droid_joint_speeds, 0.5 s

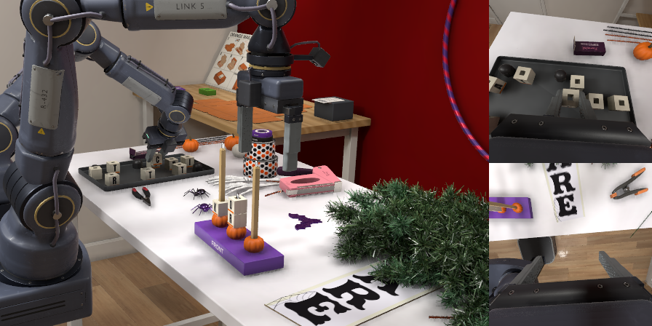R joints -3 1 -36 75 -16 93 -36, 321 -500 303, 0 0 -100, 0 -100 0, 110. L joints 6 48 3 79 -68 72 123, 558 391 49, -2 64 -77, 100 2 0, 29. Torso joints 503. Base. Camera -254 -1316 571, 53 80 -27, 84 -54 3

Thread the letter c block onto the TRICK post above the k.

[0.00, 0.00, 0.00, 0.00, 0.00, 0.00, 0.00, 0.00, -0.24, -0.33, 0.16, 0.36, -0.06, 0.06, -0.13, 0.79, 0.000, 0.000, 0.000, 0.000]
